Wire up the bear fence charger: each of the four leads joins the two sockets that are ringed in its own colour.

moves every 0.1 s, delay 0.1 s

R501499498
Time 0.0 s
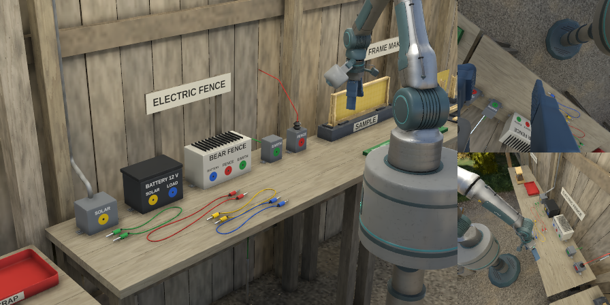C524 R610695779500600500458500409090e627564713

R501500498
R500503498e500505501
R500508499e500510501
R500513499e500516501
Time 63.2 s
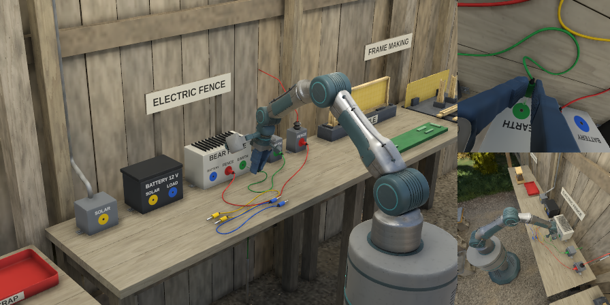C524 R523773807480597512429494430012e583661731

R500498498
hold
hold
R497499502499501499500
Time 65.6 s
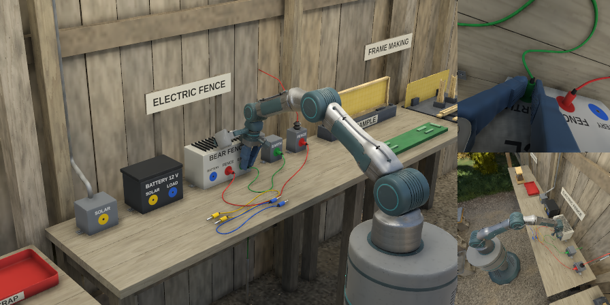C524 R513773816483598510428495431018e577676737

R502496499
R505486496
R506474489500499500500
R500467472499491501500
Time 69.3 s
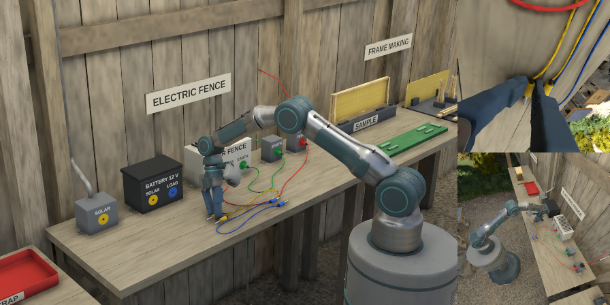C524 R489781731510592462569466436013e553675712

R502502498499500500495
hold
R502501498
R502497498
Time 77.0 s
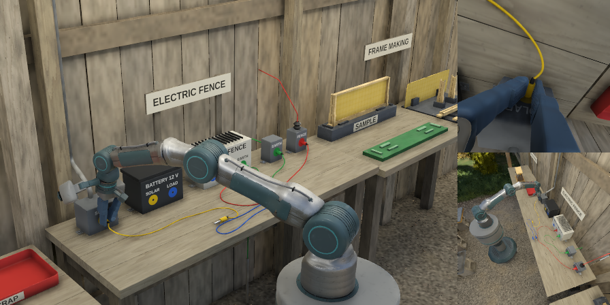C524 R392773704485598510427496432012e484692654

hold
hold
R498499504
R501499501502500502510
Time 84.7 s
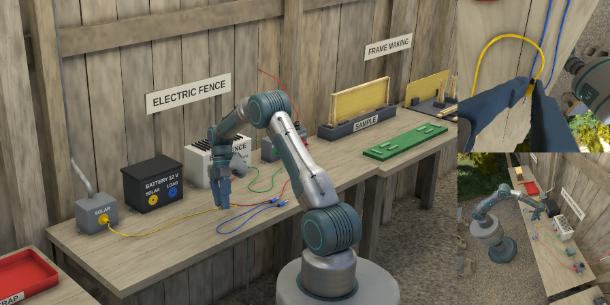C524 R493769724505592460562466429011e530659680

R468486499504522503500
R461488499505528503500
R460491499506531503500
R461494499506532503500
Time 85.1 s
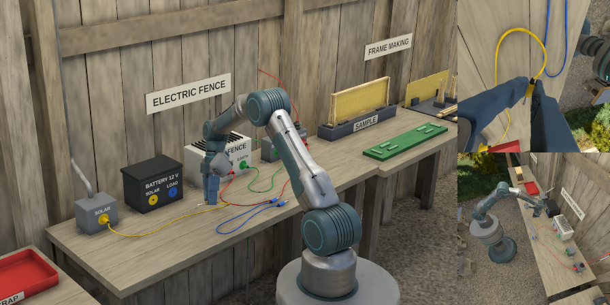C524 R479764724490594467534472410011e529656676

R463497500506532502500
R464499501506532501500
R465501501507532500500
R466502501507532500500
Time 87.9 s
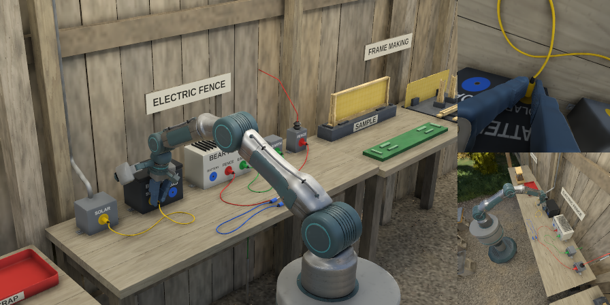C524 R430773740485598509427495431011e504676672

hold
hold
R498500504
R501500500502500502510
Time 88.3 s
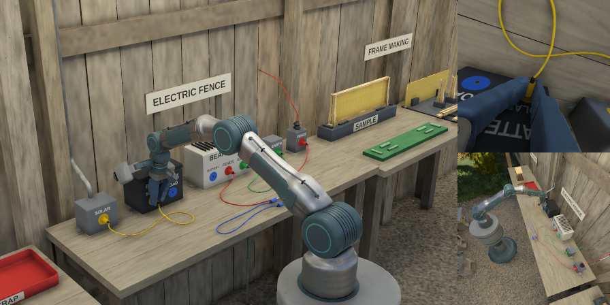C524 R431773740484598510427495432011e504676672

R501500500502500502509
hold
R502500500
R502497499
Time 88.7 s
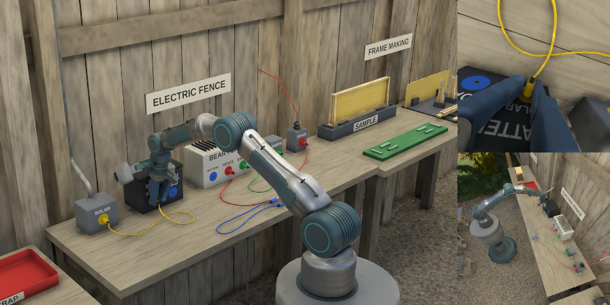C524 R430773740483598511427495432019e505674672

R506487495
R512475492500501500500
R531469494500507501500
R549472499499514502500
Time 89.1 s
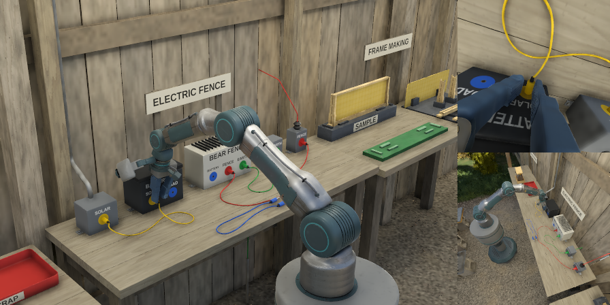C524 R436766738483598512425495434020e509665669

R562481504499520502500
R566488506499523502500
R568493507499525503500
R569495507499527503500
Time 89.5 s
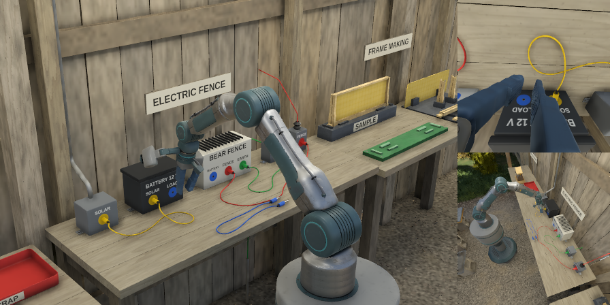C524 R462760741483597516409490460020e524650666

R569497508499529503500
R568499508500530503500
R569501509500530503500
R569502509501530503500
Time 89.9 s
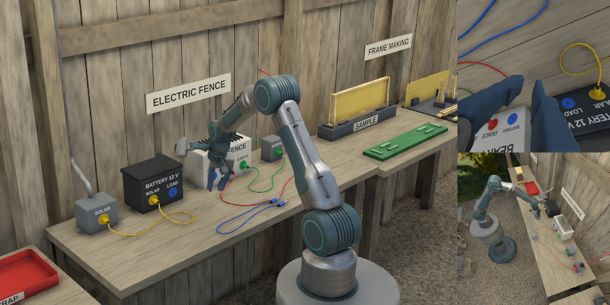C524 R490760745485597521401485501020e538642665

R569503509501530503500
R568504509502530503500
R569506509502528502500
R568508509502526502500
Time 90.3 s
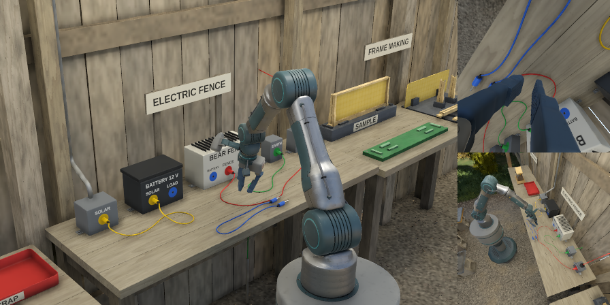C524 R517763749490596528411479540020e549638665

R567511509502524501500
R563513508502521501500
R551514506502516500500
R536513504501511500500
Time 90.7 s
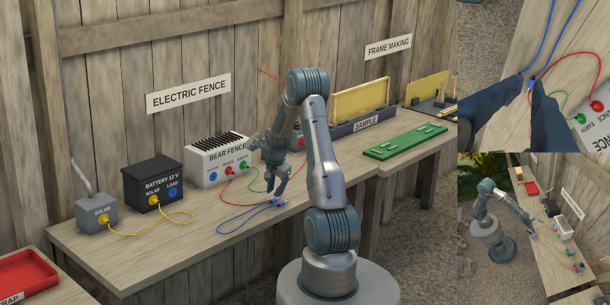C524 R542768753497595532427476564020e558638668

R518508502
hold
R501498499501500499500
hold
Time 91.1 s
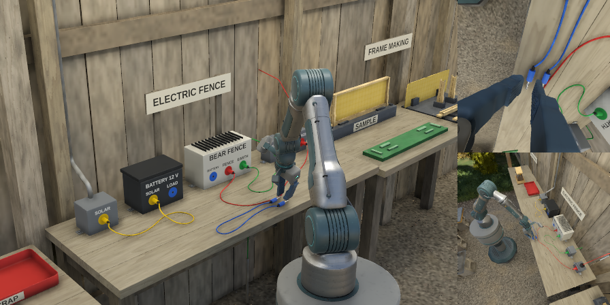C524 R547770754498595532430476568020e559639670

hold
R497506500500501500500
R495513501500502500500
R494519501500502500500
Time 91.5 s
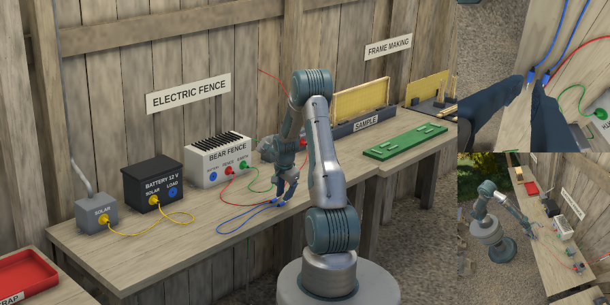C524 R546773754499595532431476569020e558641671

R495519501
R497517501
R499512502500500500497
R501508501
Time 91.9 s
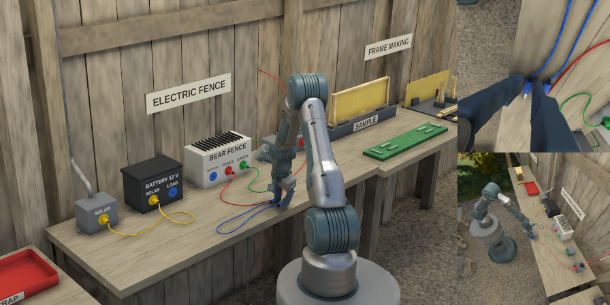C524 R544780755500595532432476569020e557645676

R502504499501500500494
R502502498
R501502498
hold
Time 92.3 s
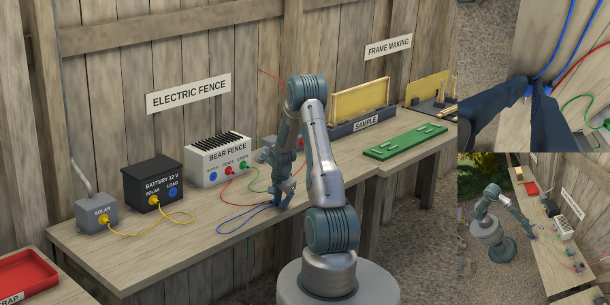C524 R544781756499594533432475569014e557646677

hold
R501502498499500500496
hold
R501502498500500499497
R501502498500500499500
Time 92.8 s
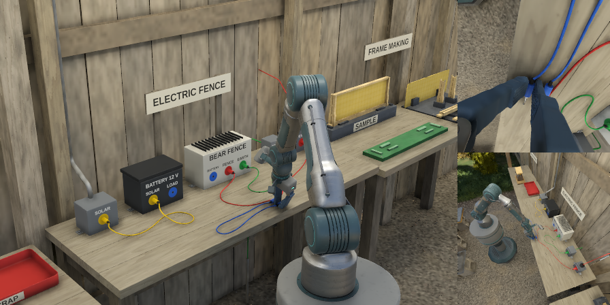C524 R544781756499594533432475569012e557646677

R501499498
R501494498
R501485499500500500494
R501474499500500500494
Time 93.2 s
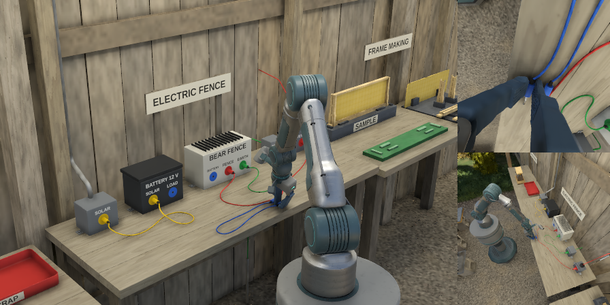C524 R545781756500595533432476569011e557645675

R500471499500500500494
R500474499
R500482499
hold
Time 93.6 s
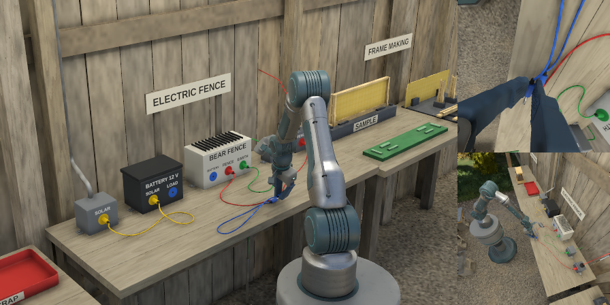C524 R545770756500595533432476569011e558640670

hold
hold
hold
R491492503500494499500
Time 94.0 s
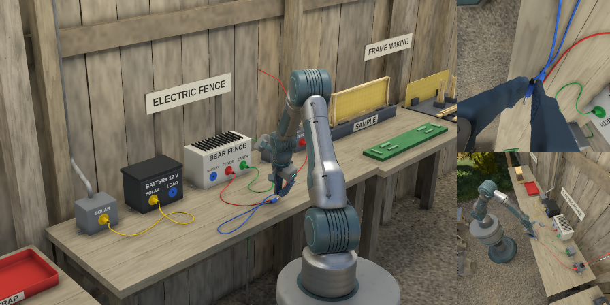C524 R545769756500595532432476569011e558640670

R480487508499486498500
R469485512498478497500
R464489514498472496500
R462492514498469496500
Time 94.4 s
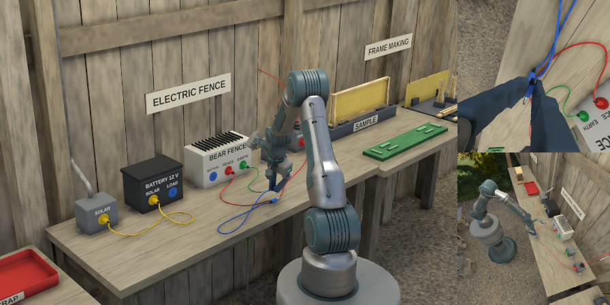C524 R536765759496595530418480553011e554641671

R464494513498468496500
R466497513499467496500
R467498513500467496500
R467501513501468496500
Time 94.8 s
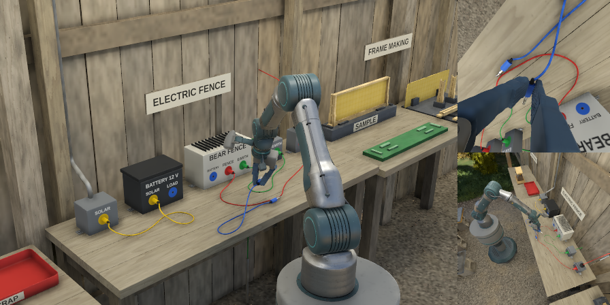C524 R521764765490596525401487511011e549647676

R468502513501468496500
R468504514501468496500
R467506515502468496500
R467510517503468496500
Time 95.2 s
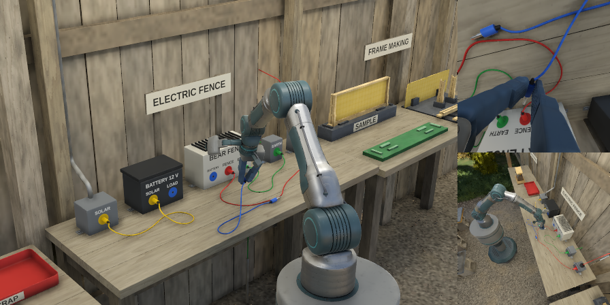C524 R507766771486597520406493466011e543656682

R467513518503470496500
R472513516503476497500
R479512512502483499500
R489506506502491500500
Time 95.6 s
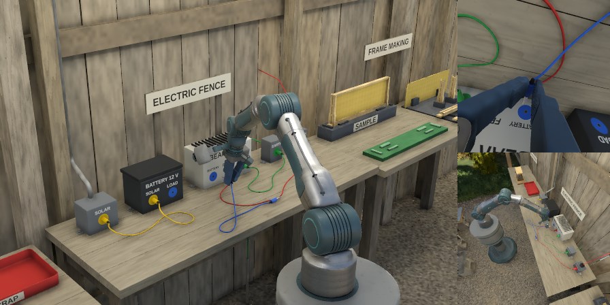C524 R494771778484597517426500433011e537667689

R497501501501497500500
hold
R501498499500500500500
hold
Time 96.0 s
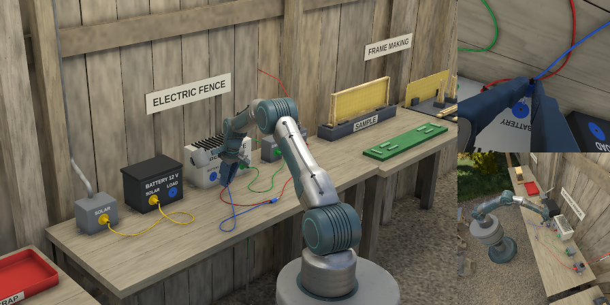C524 R493773779483597517429500429011e537668689

hold
R497498502499501499500
R494498505
R492499508499501498500
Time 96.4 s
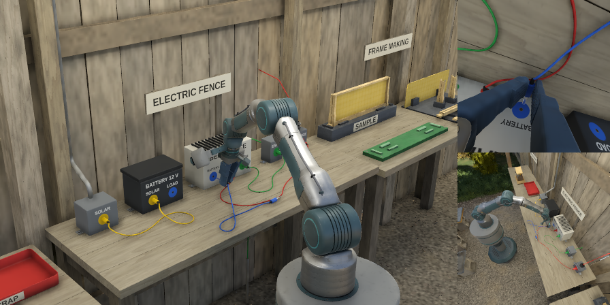C524 R492772780484597516429500430011e536671690

R492499509499501499500
R492498508
R492498508
R492498509
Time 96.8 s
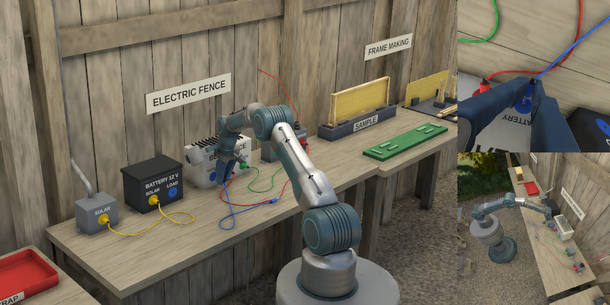C524 R488773784485598515428500430011e534677693

R492499509
R491498510
R490498511
R489498513
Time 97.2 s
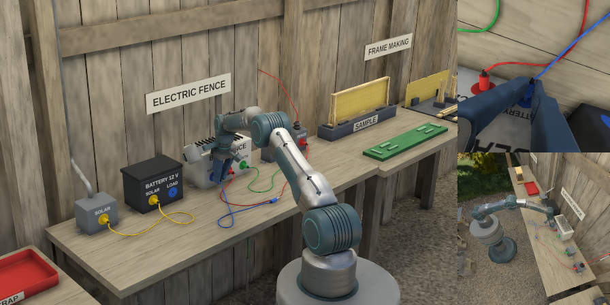C524 R486773787486598514428499430011e532684695

R487498514
R492499510
hold
hold
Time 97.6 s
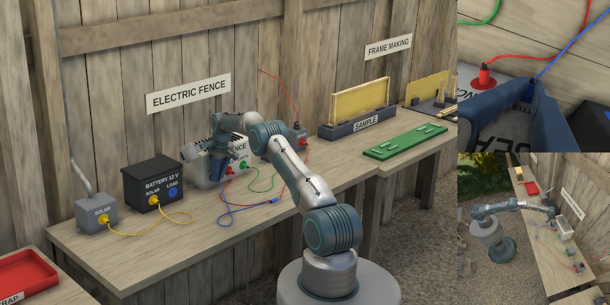C524 R484773789486598513428499430011e531690697

R497499504
R500499500503500501510
R501499500503500501509
hold
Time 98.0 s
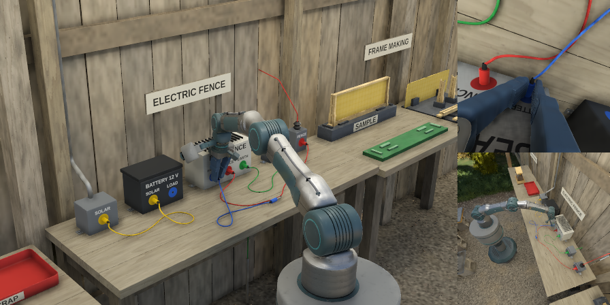C524 R484773789486598514428500431011e531687696

hold
R502496498
R504487494
R509477489500501501500
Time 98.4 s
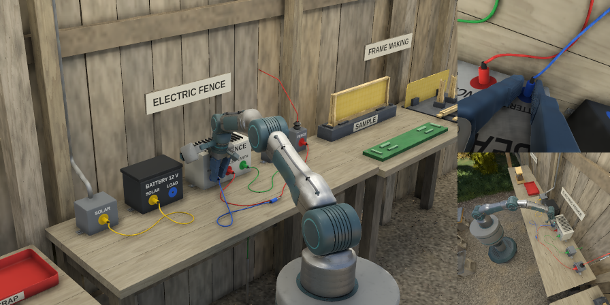C524 R483773789486598515428500430020e531684695

R521475480499509502500
R532482474498519503500
R537489473497526505500
R537493475497529506500
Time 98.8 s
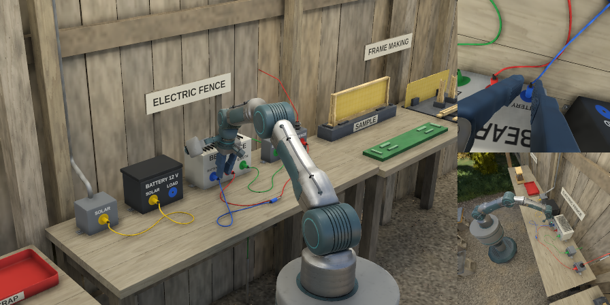C524 R493765781485597517417497444020e538665688

R536496478497530506500
R535497480498530506500
R534497482499530506500
R533498483500530506500
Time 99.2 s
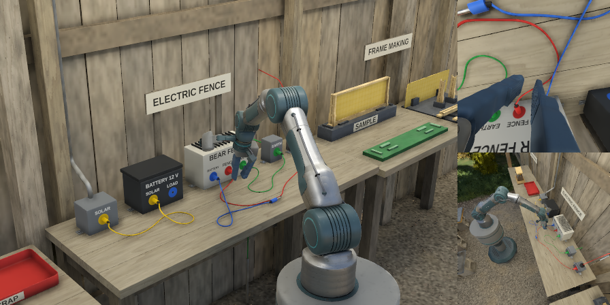C524 R507764773484597520402487484020e546653681

R533499484500530505500
R534501484501530505500
R536502485502530506500
R537502484502530506500
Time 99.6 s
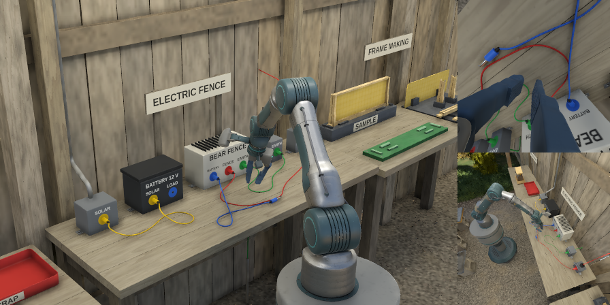C524 R521764767486595527406479526020e552646675

R539504484502530505500
R539507485503528504500
R534510490503522503500
R525511494502515502500
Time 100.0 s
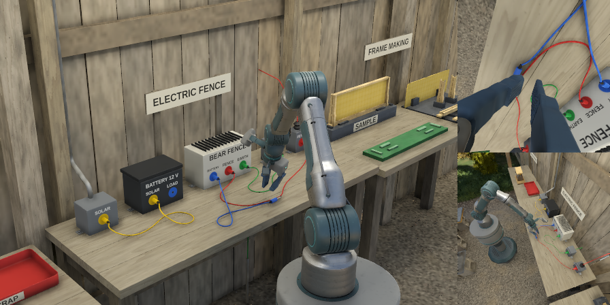C524 R537767762491593535425470560020e557641672

R514507497501508501500
hold
hold
hold
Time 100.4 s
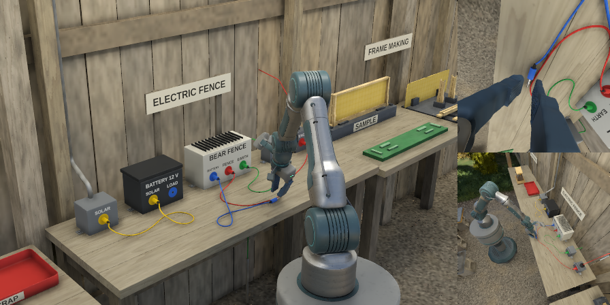C524 R542770761494593537432468567020e558642672

R496505500500501499500
R491513500500502499500
R489519500500503499500
R492519500
